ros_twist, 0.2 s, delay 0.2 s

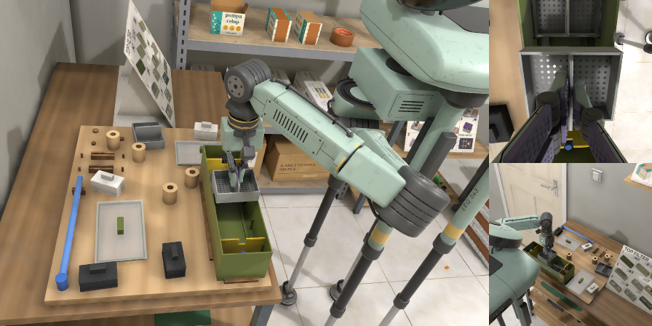R 521 87 167, -6 0 -100, -100 1 6, 3. Base. Camera 730 754 779, -24 -74 -63, -97 18 16

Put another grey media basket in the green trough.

twist: {linear: {x: 0.008, y: 0.002, z: -0.007}, angular: {x: 0.00, y: 0.00, z: 0.00}}
gripper: {position: 0.000}
cmd_vel: {linear: {x: 0.000, y: 0.000}, angular: {z: 0.00}}
